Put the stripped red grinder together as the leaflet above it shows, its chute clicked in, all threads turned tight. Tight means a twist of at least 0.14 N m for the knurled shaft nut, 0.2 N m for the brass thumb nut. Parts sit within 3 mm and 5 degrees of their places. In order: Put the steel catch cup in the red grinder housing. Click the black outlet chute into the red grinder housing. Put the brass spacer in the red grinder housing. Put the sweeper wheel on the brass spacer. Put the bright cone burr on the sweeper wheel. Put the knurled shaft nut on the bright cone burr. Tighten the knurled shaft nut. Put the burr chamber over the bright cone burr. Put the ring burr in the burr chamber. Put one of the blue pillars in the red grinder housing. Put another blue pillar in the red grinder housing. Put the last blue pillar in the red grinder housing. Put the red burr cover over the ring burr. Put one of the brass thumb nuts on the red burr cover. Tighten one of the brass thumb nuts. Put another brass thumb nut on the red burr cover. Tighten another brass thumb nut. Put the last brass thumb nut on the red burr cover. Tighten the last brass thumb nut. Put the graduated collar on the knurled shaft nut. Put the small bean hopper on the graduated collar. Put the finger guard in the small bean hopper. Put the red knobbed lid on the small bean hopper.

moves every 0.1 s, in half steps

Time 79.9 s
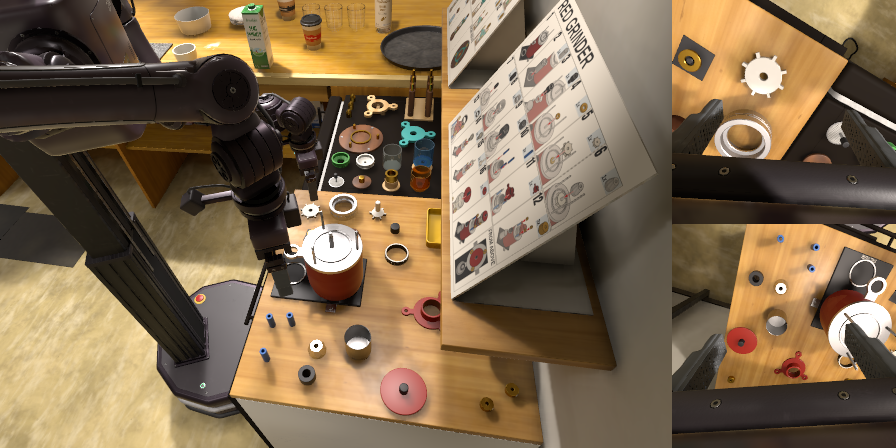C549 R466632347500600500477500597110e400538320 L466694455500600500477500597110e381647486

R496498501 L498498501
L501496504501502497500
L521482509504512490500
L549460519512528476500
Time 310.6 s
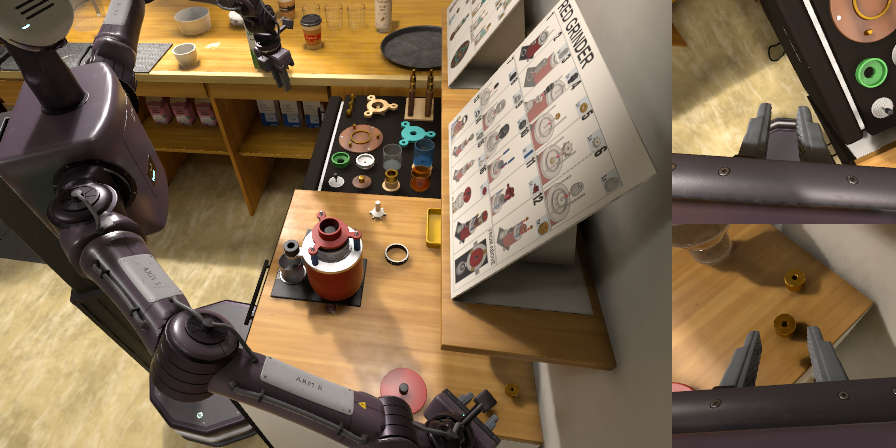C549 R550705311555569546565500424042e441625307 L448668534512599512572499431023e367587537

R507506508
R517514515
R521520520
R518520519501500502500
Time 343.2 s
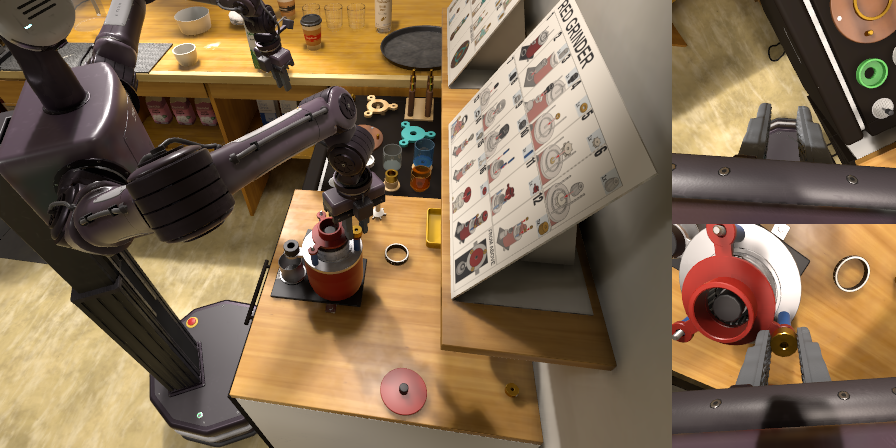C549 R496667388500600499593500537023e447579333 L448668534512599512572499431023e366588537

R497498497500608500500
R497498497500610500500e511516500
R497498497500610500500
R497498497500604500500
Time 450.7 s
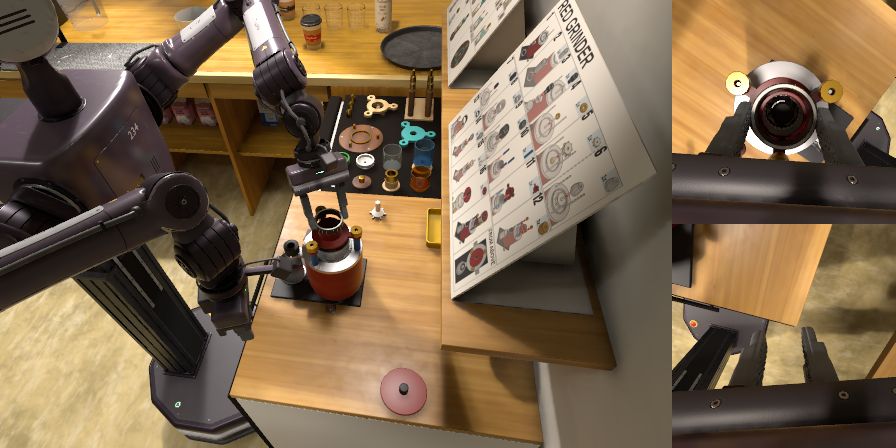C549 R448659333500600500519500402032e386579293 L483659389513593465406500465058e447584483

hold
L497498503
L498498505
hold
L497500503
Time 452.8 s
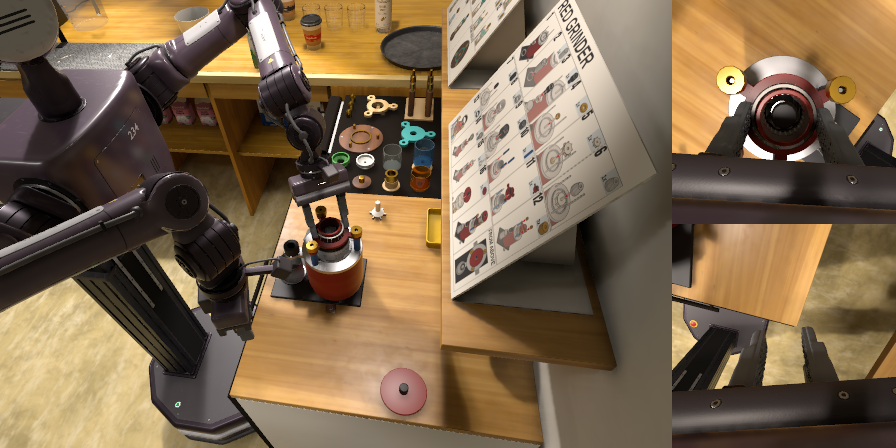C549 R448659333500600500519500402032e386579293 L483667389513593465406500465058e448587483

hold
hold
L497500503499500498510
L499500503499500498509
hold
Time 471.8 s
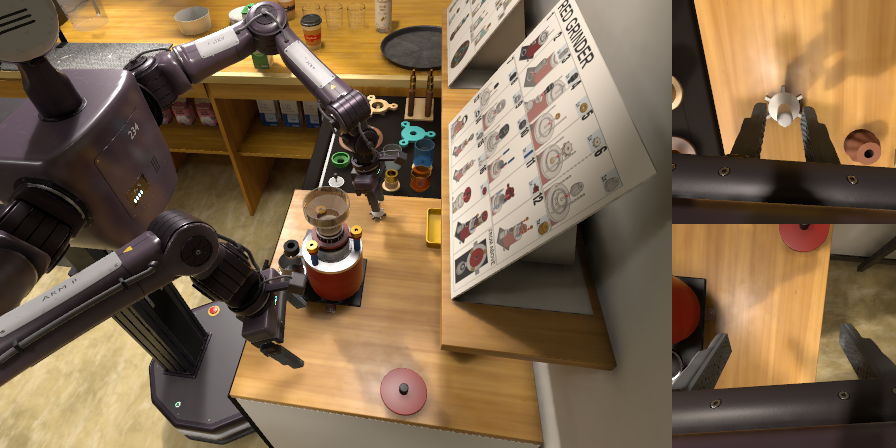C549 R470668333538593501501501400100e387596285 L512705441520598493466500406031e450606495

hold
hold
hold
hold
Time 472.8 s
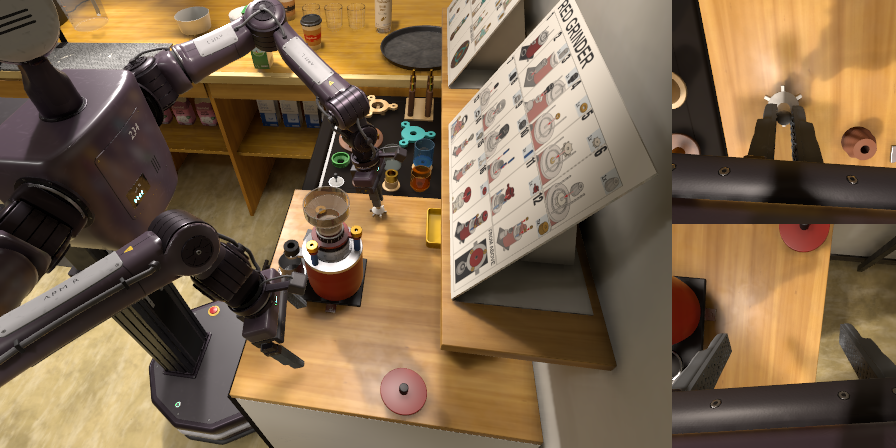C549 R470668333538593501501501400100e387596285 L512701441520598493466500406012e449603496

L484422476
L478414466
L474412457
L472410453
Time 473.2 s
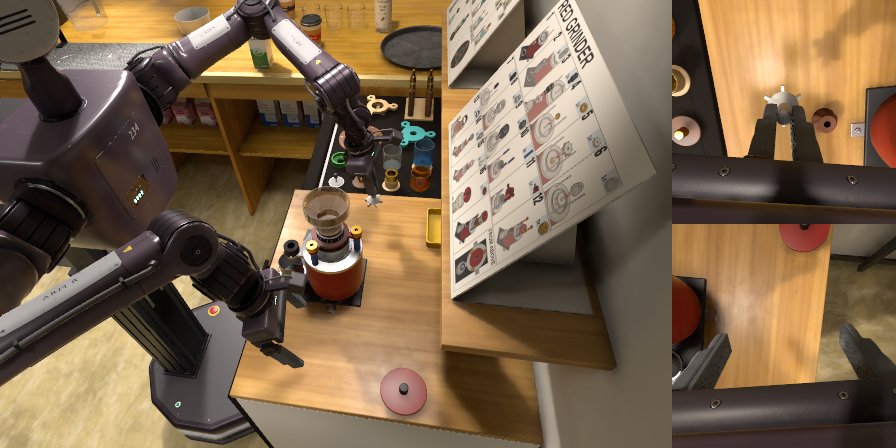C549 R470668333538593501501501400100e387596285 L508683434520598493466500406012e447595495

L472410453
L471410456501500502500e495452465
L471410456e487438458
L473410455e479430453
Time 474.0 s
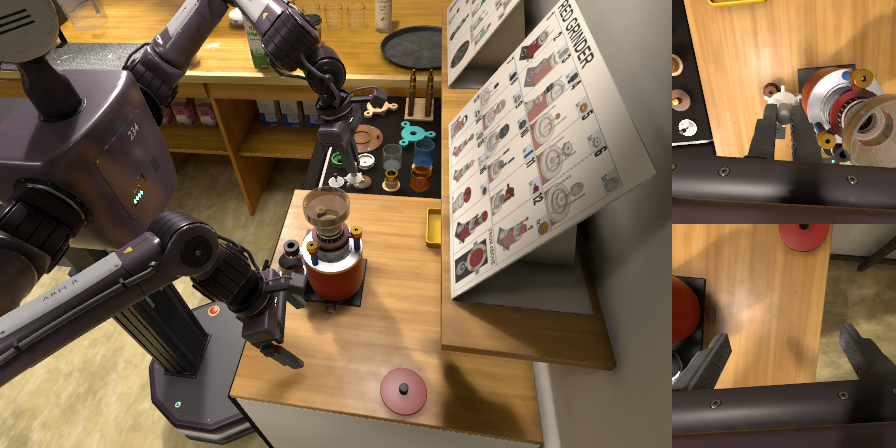C549 R470668333538593501500501400100e387596285 L496644413520598493466500406012e438570479

L467418446e465452441
L462430438e466460436
L459446430e469468435
L460480432e486486443
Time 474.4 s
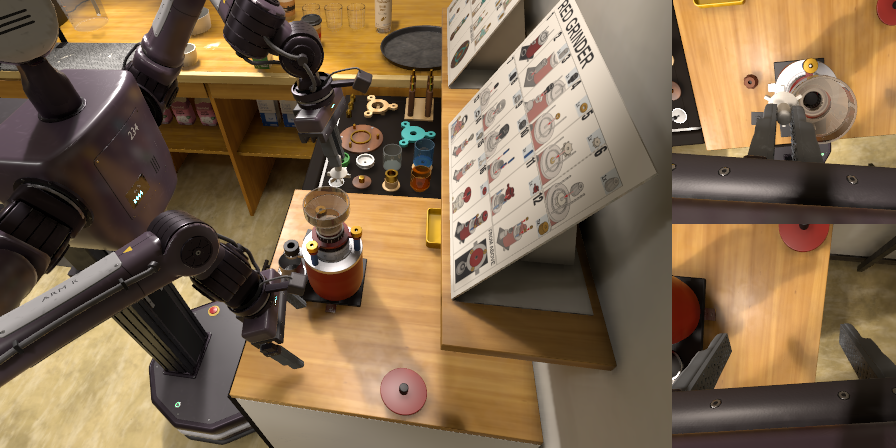C549 R470668333538593501500501400100e387596285 L488628399519598493466500406012e430560466

L463516440
L476544462
L490556485
L496556500
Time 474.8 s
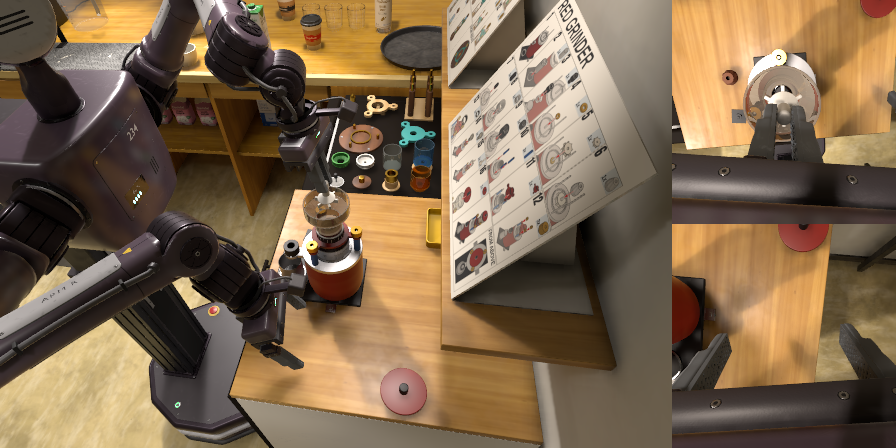C549 R470668333538593501501501400100e387596286 L483636389519598494466500406012e432562461

L497550503
L497538503
L496524501
L496510501
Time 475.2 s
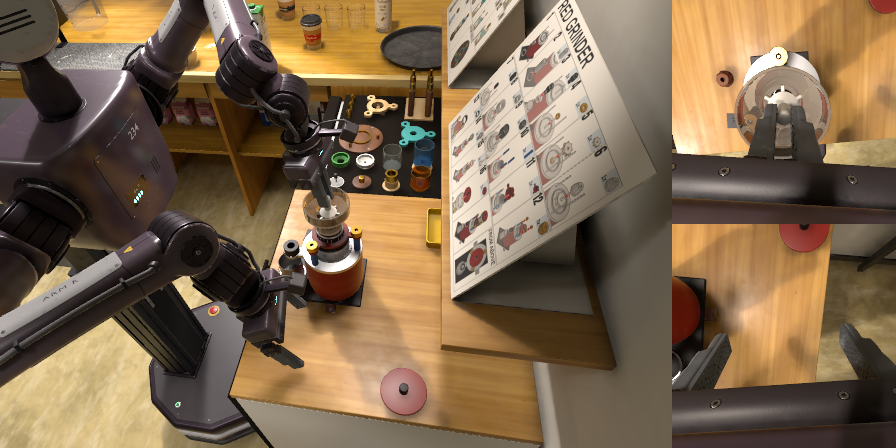C549 R470668333538593501501501400100e387596285 L483645389519598493466500406012e436566462

hold
hold
hold
hold
hold
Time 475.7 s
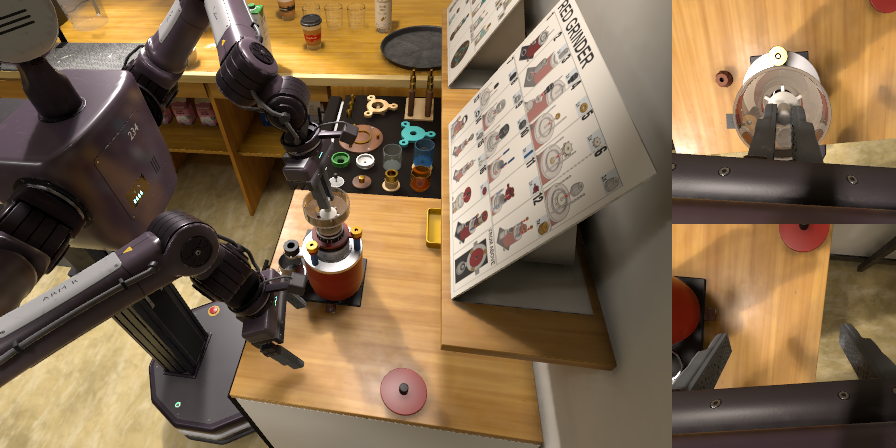C549 R470668333538593501501501400100e387596286 L483645389519598493466500406012e436566462

L498500505
hold
hold
hold
L497498503
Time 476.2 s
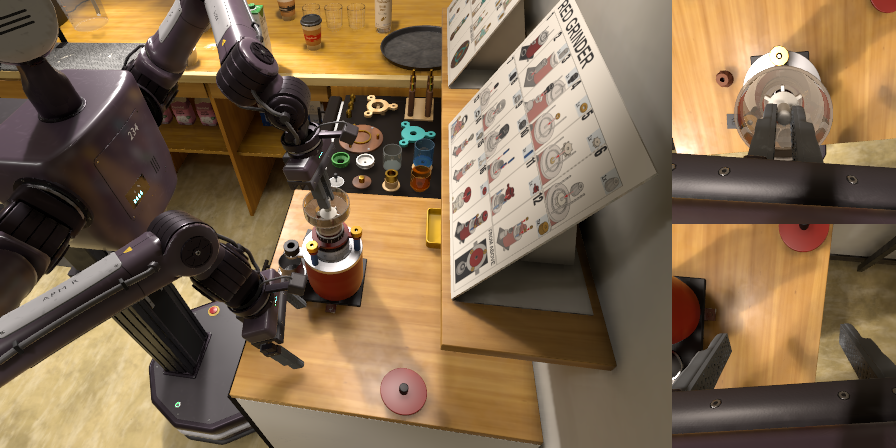C549 R470668333538593501501501400100e387596286 L483646390519598493466500406012e436566463

L495498504
hold
L495500504
L497502503
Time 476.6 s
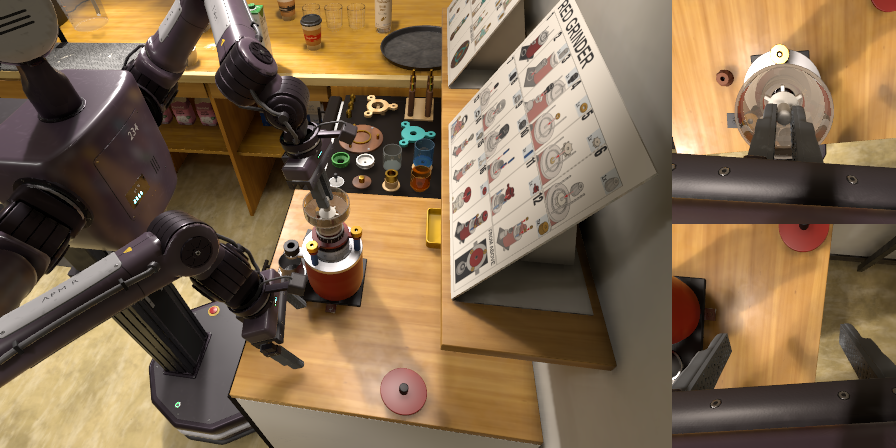C549 R470668333538593501501501400100e387596285 L482646390519598493466500406012e436566463

L497506503
L497508503
L497508503
L499506503
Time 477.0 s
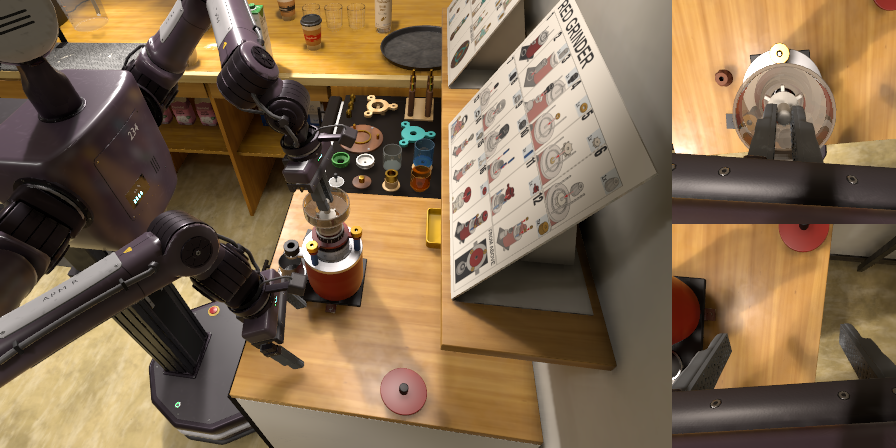C549 R470668333538593501501501400100e387596285 L482647390519598493466500406012e437567463

L499508503
L497510503
L497510503
L497510503
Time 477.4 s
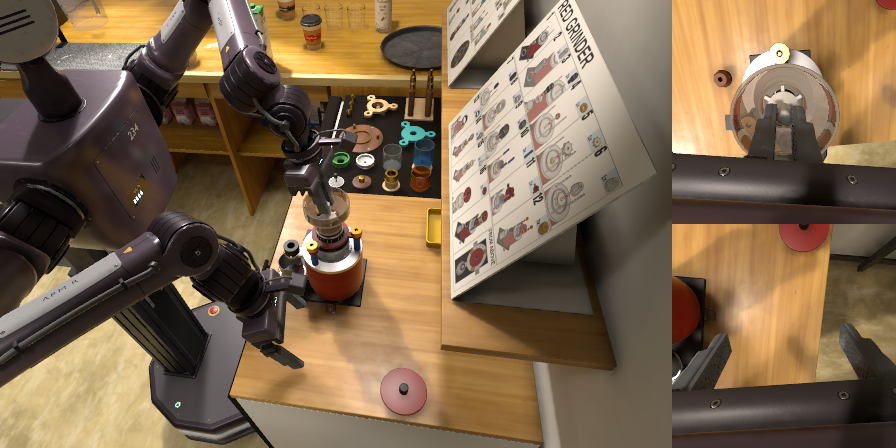C549 R470668333538593501501501400100e387596285 L483650390519598493466500406012e438567463

L497510503
L499508503
L499506503
L499504503
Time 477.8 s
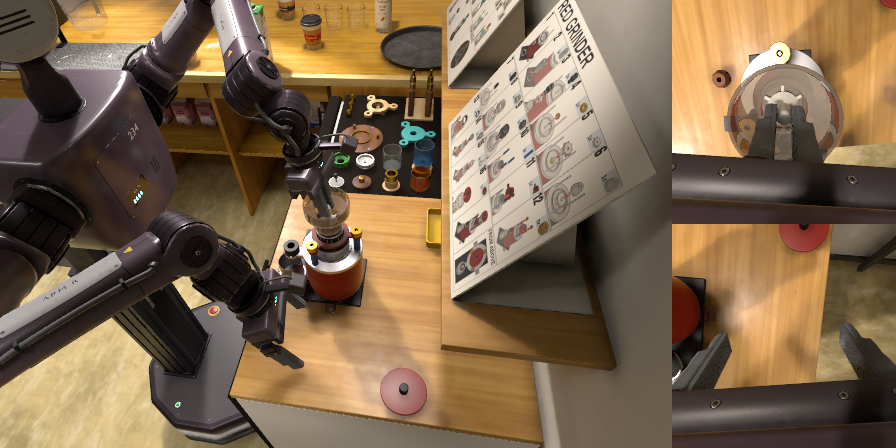C549 R470668333538593501501501400100e387596285 L483652390519598493466500406012e438568463

L497502503
hold
hold
L497500503500500500510
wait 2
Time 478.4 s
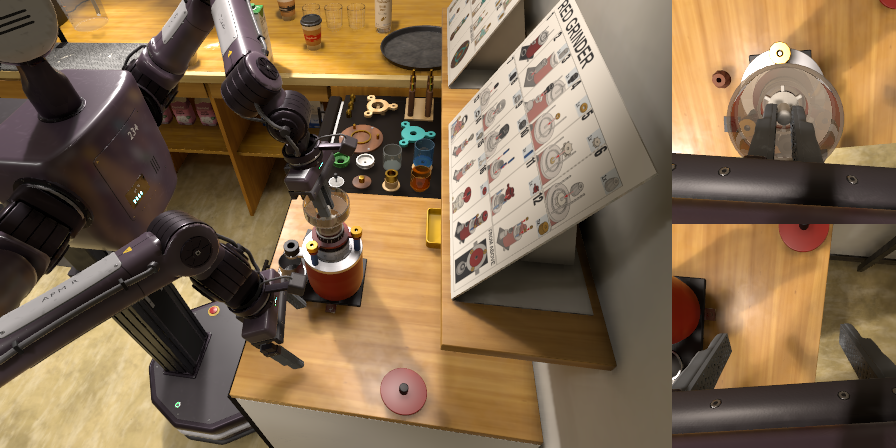C549 R470668333538593501501501400100e387596285 L483652390520598493466500406012e439568463

hold
hold
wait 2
L498498501
hold
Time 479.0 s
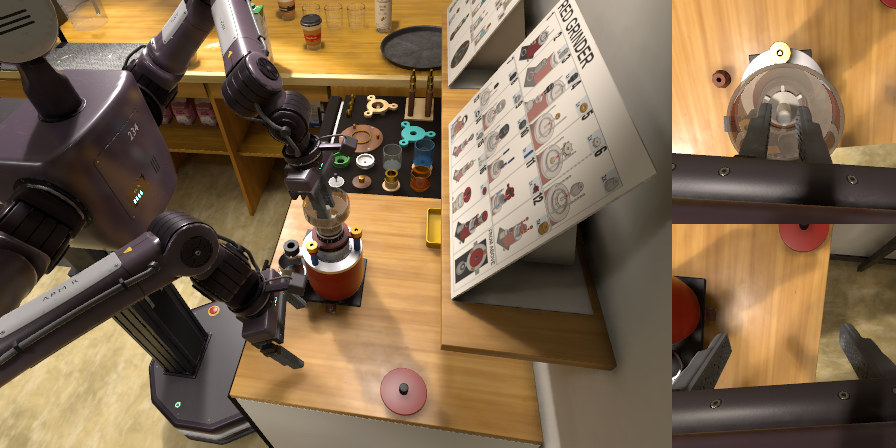C549 R470668333538593501501501400100e387596286 L483652390520598493466500406022e439569463

hold
hold
R513508499499502498460 L497482503
R530520494499504496460 L498462505
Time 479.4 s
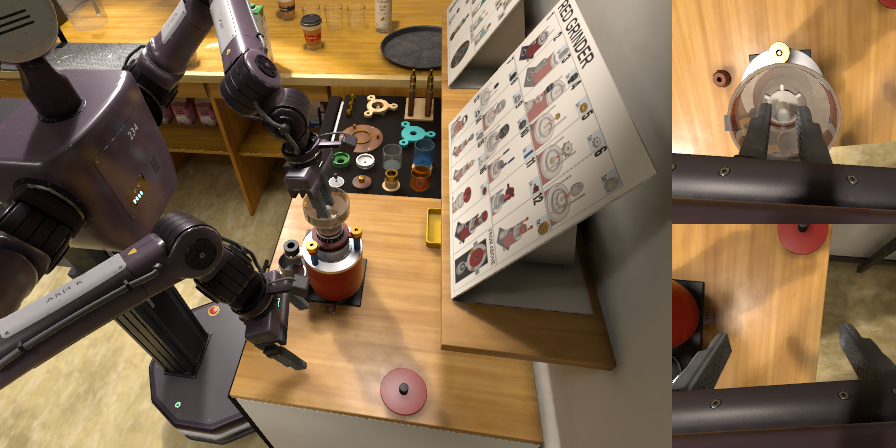C549 R472669332538592500500500400100e388596286 L482650390520598493466500406022e438568463

R551534488500506494460 L500442511
R568544486501508491460 L499438524e474474510
R578552484500510489460 L504460557
R581554482497512488469e555512523 L507492592
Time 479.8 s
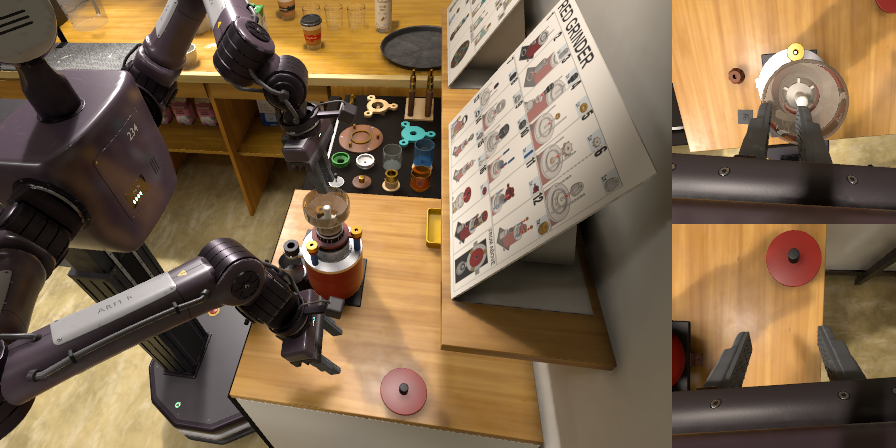C549 R487680328544590497493501400060e396599288 L483640398520598493466500406022e433563468

R584554483497512488500e556516527 L509520607
R584554483497512488500e554522528 L507536603
R575552483497510488500e552528528 L506546595
R564548483498508490500e545528527 L506552588
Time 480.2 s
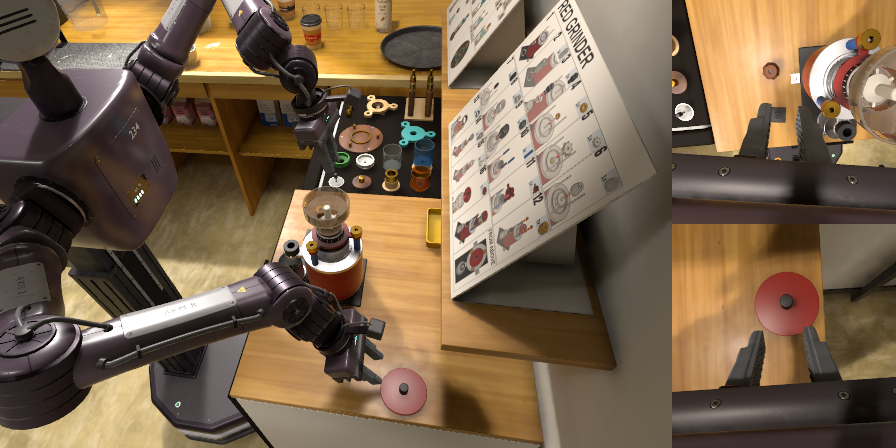C549 R505692324550586492485499401035e408603294 L486648420520598493466500406022e432567487

R546546486499506492500e538526524 L505556587
R529542492 L505556587e502542564
R514532498 L504554580e503550561
R507520501 L504550574e500546554
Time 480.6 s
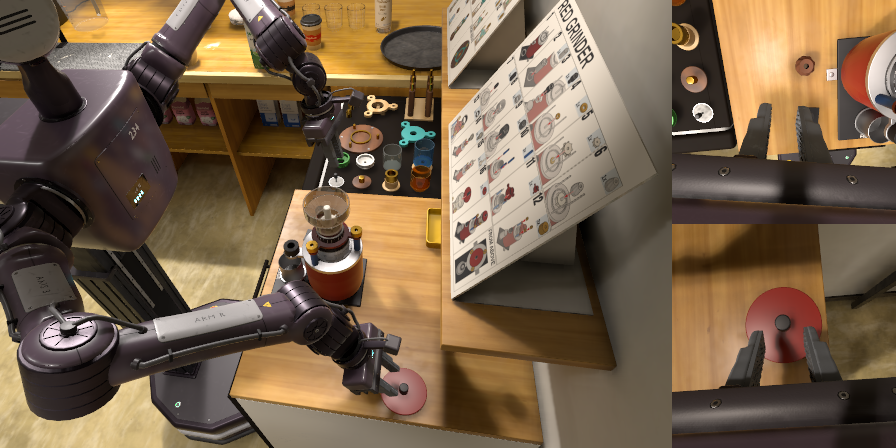C549 R511701322552585491483499401035e414608298 L487661438520598493466500406022e432575502

R503508501 L503540561e500540543
R498502501 L502532549e501538534
L501522534e501528523
L500514522
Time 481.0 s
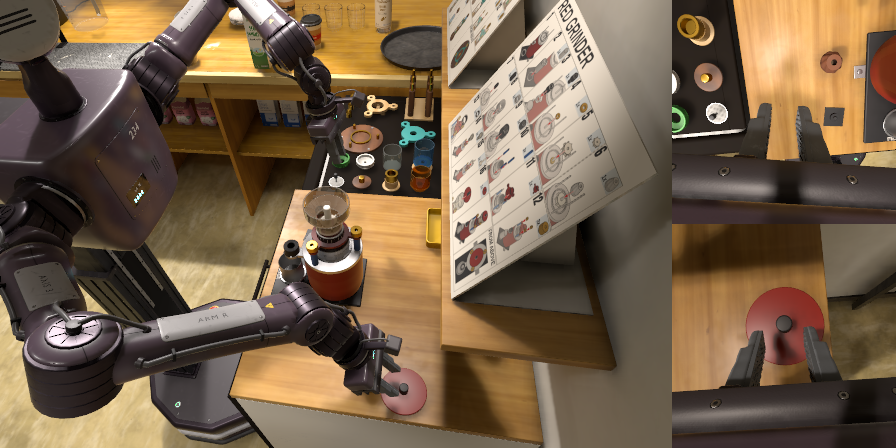C549 R511701323552585491483500401035e415609298 L488667448520598493466500406022e431583511

R497498499 L497506510
hold
hold
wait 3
L499498498
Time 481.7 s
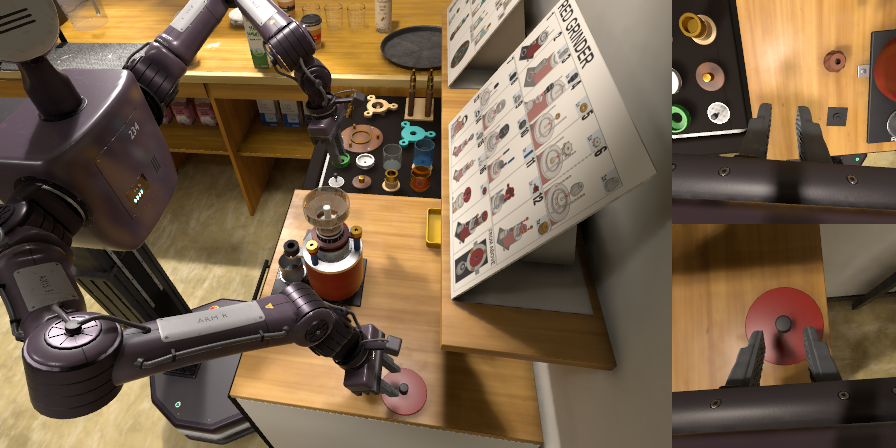C549 R511702323552585491483500401035e415608298 L488668448520598493466500406022e430584511

hold
L497498499
hold
hold
R506510500
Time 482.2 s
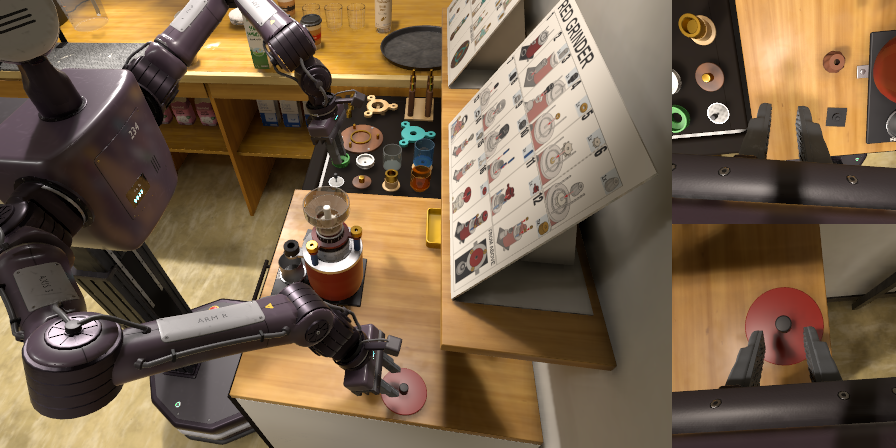C549 R512702323552585491483500401035e415608298 L488668448520598493466500406022e431584511

R514524498
R518530497502500499500e518532512
R518526497e515536509
R512520497e513526510
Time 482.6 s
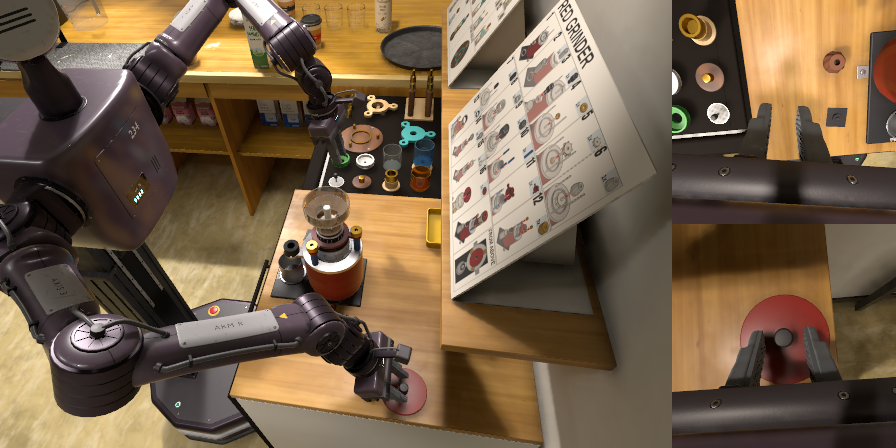C549 R516708322552585491483500401035e418614300 L489668448520598493466500406022e431584511

R506514500
hold
R498500501
R498498501499500498465
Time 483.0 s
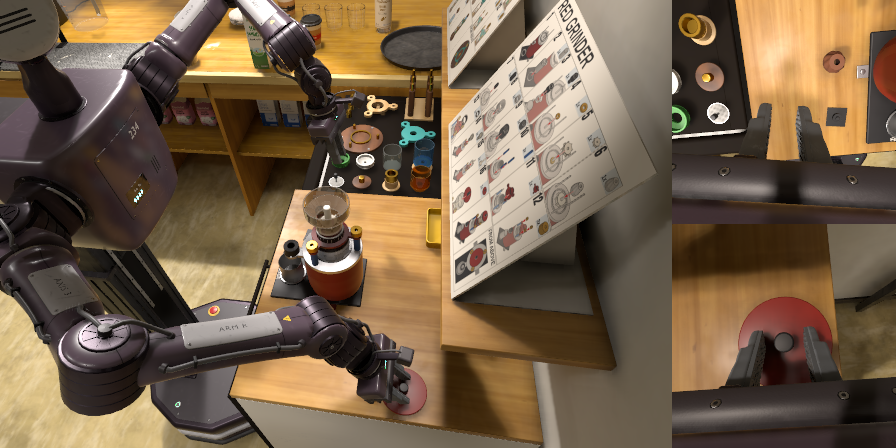C549 R517710322552585491483500401035e418615301 L488668448520598493466500406022e430584511

hold
hold
hold
hold
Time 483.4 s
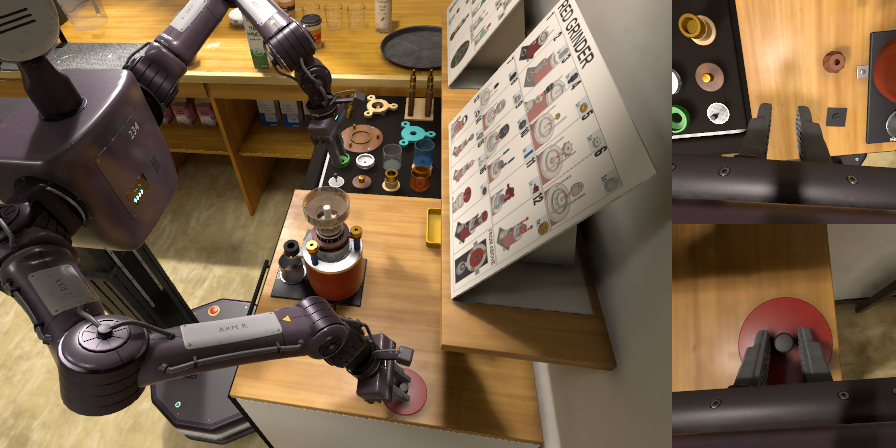C549 R517710322553585491483500401018e418615301 L488668448520598493466500406022e430584511

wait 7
R497498499
hold
hold
hold
R497480499
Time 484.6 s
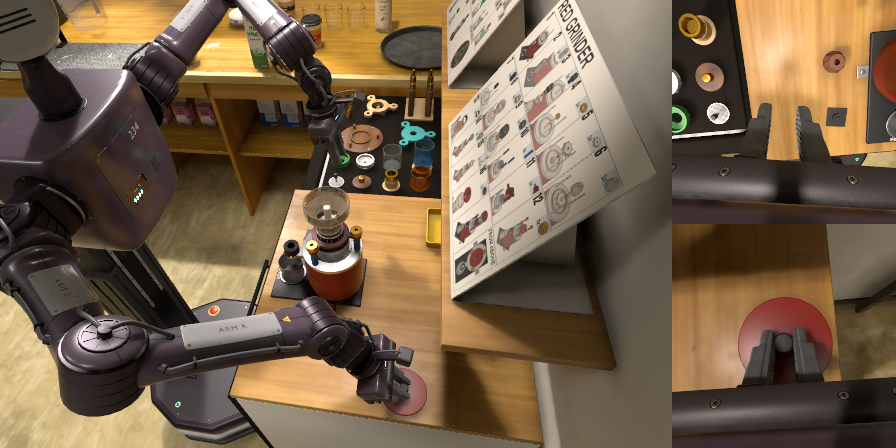C549 R517710322553585491483500401016e418615301 L488668448520598493466500406022e430584511

R494462502
R488440513
R478424526
R468416539
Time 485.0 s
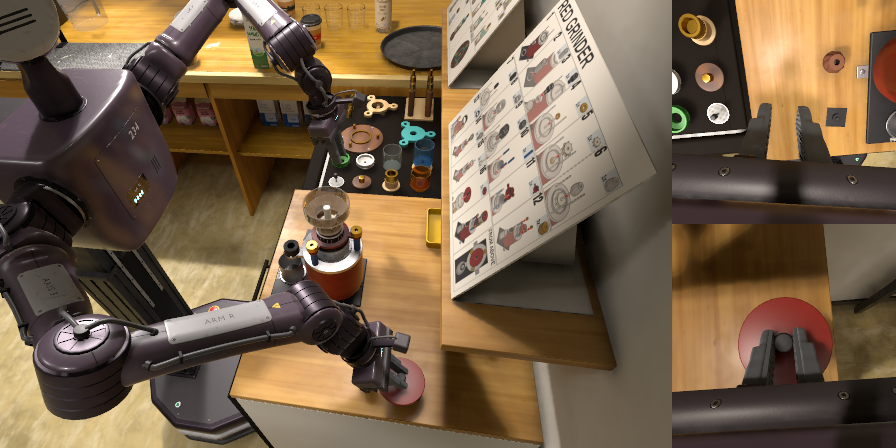C549 R514698324553584491483500401016e415610299 L488668448520598493466500406022e430584511

R460416546
R460416551501500502500
R462416550e494458507
R460416551
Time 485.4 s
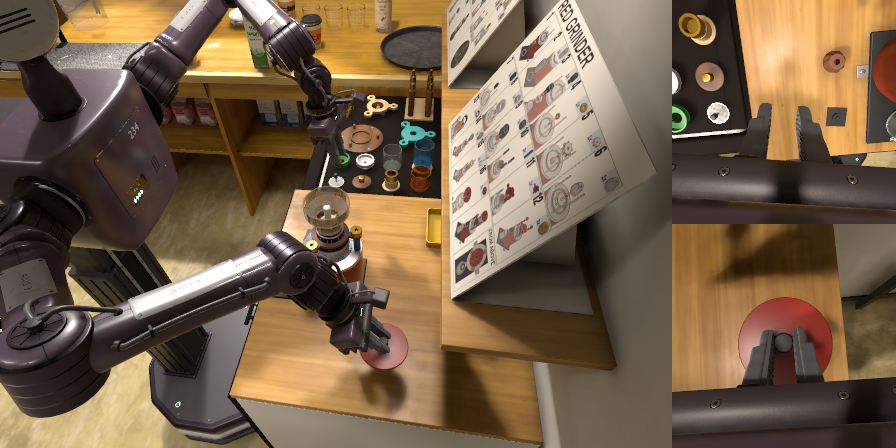C549 R506680335553585491483501401016e412602297 L488668448520598493466500406022e431584511

R460416551
R460416551
R460416551
R458416551
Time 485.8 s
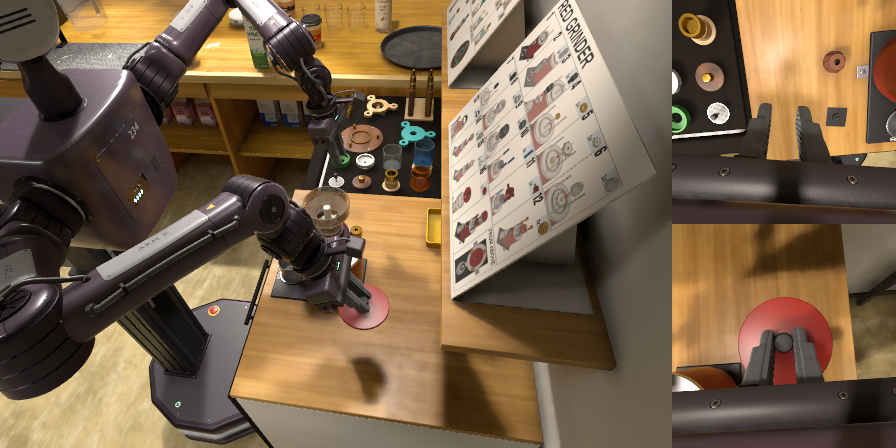C549 R498662346553585491483501401016e410593299 L488668448520598493466500406022e431584511

R459416553e498442531
R462418556e489420543
R461420559e482412552
R462424565e477412561
